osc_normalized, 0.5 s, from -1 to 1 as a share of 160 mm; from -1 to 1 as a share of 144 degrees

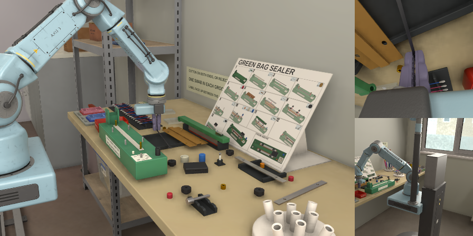R 577 149 27, 0 0 -100, -98 20 0, 3. Base. Camera 79 -977 417, 44 85 -28, 89 -46 0

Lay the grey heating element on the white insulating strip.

[-0.325, -0.125, 0.387, 0.001, -0.001, 0.027, 1.00, 0.000, 0.000, 0.000]
